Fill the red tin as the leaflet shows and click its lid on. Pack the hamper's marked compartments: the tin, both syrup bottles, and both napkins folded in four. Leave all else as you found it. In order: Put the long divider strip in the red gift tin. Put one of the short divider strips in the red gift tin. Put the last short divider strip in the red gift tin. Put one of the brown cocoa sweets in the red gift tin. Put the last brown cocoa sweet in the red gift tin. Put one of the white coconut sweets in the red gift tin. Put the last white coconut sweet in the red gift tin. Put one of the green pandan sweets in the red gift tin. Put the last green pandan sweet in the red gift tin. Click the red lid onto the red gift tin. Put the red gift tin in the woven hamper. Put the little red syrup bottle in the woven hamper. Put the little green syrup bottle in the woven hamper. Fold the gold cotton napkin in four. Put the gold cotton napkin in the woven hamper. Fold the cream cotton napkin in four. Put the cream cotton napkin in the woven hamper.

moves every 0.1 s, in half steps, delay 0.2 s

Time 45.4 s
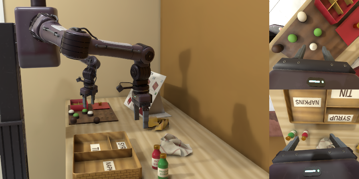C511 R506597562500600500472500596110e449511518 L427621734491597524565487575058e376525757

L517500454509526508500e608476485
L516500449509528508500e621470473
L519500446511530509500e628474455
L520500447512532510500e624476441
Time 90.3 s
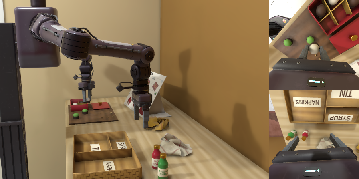C511 R506597562500600500472500596110e449511518 L421618753500600500555500584039e363502761

L466498579
L466500579
L465500577
L471506567
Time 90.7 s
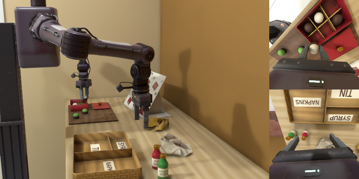C511 R506597562500600500472500596110e449511518 L413618773500600500555500584039e358500760

L477514553
L486520527
L494518508
L498510499
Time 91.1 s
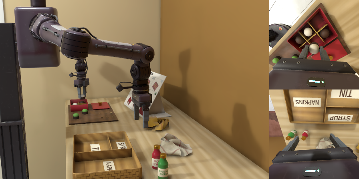C511 R506596562500600500472500596110e449511518 L408620785500600499555500584039e358500760

hold
hold
hold
hold
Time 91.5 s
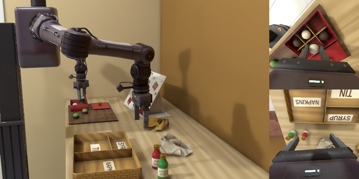C511 R506597562500600500472500596110e449511518 L407622787500600500555500584039e360501760

L500498497
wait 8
L500502497
L500510497
L497516497
L498520499
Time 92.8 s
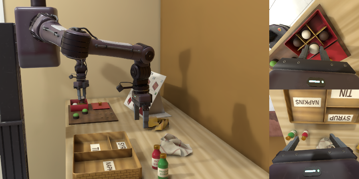C511 R506597562500600500472500596110e449511518 L408623786500600500555500584039e360501760

L500524500
L498524499
L498518499
L498510499
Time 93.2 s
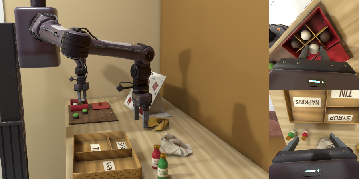C511 R506597562500600500472500596110e449511518 L408628787500600500555500584039e364504761

L498504499
hold
hold
L498498499500500500505
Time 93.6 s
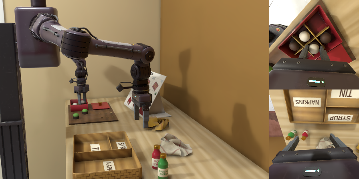C511 R506597562500600500472500596110e449511518 L408630787500600500555500584039e365505761

hold
hold
hold
hold
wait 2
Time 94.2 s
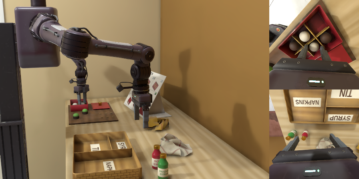C511 R506597562500600500472500596110e449511518 L408630787500600500555500584044e365505761

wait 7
L498488499
L498474499500500500514
L500456497
L498448490
L499460457
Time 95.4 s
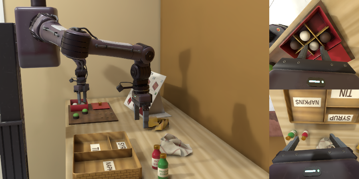C511 R506597562500600500472500596110e449511518 L408627787500600500555500584044e362502761

L498480423
L500492409
L500500406
L500502406
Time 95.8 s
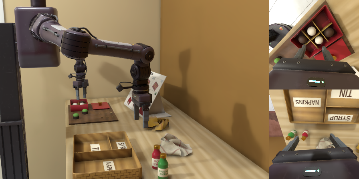C511 R506596562500600500472500596110e449511518 L408620778500600500555500584058e356499760

L500502406500500500500
L498500408
L500500406
L500502406
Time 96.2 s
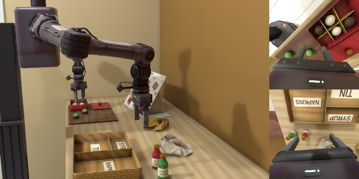C511 R506597562500600500472500596110e449511518 L408620758500600500555500584058e355498759

L500502406
L501500408
L500504412
L499518432
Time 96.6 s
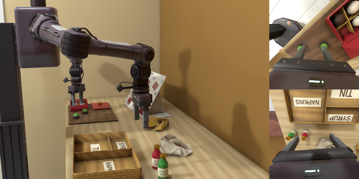C511 R506597562500600500472500596110e449511518 L408621737500600500555500584058e358500760

L497532456
L497534479e532522503
L498526496e527510502
L502512501e512504502
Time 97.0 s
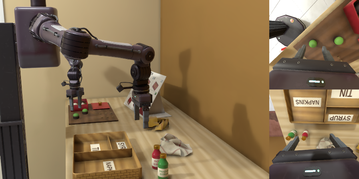C511 R506597561500600500472500596110e449511518 L408624722500600500555500584058e365506761

L497504500
L496500499
hold
hold
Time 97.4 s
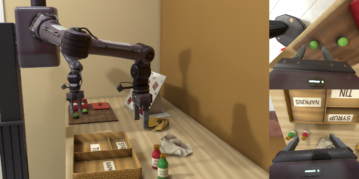C511 R506597562500600500472500596110e449511518 L408628722500600500555500584058e368508761

hold
hold
L499500502
hold
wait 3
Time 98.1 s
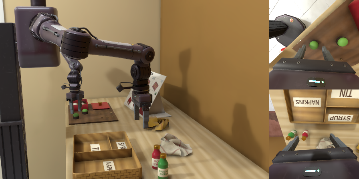C511 R506597562500600500472500596110e449511518 L408628722500600500555500584058e368508761

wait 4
L498508499
L498518499
L497522500
L497520500
L497520497
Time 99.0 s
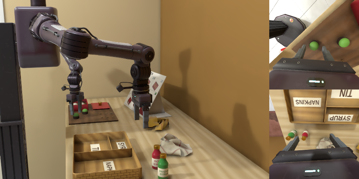C511 R506597561500600500472500596110e449511518 L408631722500600500555500584058e369509761

L498520499
L497512500
hold
hold
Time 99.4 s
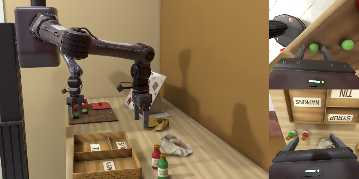C511 R506597562500600500472500596110e449511518 L408635722500600500555500584058e371511761

hold
L498498499500500500497
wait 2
L499500502500500500497
hold
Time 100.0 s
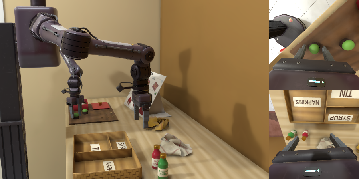C511 R506597561500600500472500596110e449511518 L408635722500600500555500584055e371511761

L498500499500500500497
hold
L497498500500500500497
L497498500
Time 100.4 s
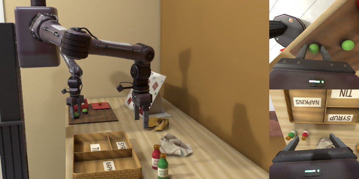C511 R506597561500600500472500596110e449511518 L408635722500600500555500584049e371512761

L498500499500500497497
L498500499
L497500500500500500497
hold
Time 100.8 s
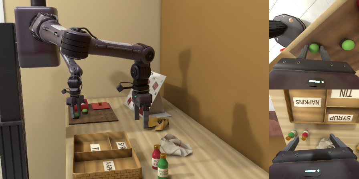C511 R506597562500600500472500596110e449511518 L408635721501600500555500584043e371511761

L500500500500500500497
hold
hold
hold
